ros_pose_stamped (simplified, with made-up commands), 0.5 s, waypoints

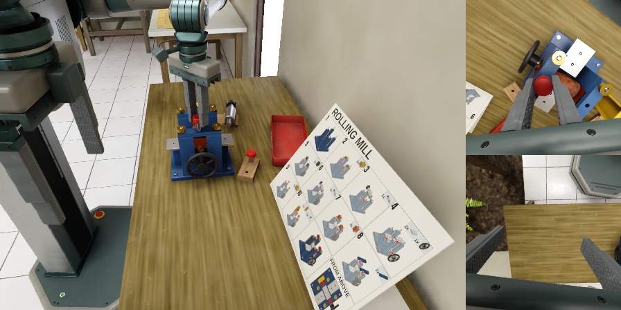R 369 -477 1139, 0 0 -100, 0 100 0, 128. L 489 -97 999, 0 0 -100, -78 63 0, 29. Base. Camera 593 -789 1424, -1 79 -62, 100 2 0
right_pose: {position: {x: 0.3687, y: -0.4772, z: 1.1387}, orientation: {x: 0.001, y: -1.000, z: -0.001, w: 0.001}}
right_gripper: {position: 0.1280}
left_pose: {position: {x: 0.4894, y: -0.0969, z: 0.9995}, orientation: {x: -0.432, y: 0.902, z: 0.001, w: 0.001}}
left_gripper: {position: 0.0286}
base: {forward: 0.0000, left: 0.0000, turn_left: 0.000}

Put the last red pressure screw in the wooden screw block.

right_pose: {position: {x: 0.3683, y: -0.4771, z: 1.1387}, orientation: {x: 0.001, y: -1.000, z: -0.001, w: 0.001}}
left_pose: {position: {x: 0.4895, y: -0.0973, z: 0.9996}, orientation: {x: 0.018, y: 1.000, z: 0.001, w: 0.002}}
left_gripper: {position: 0.0436}
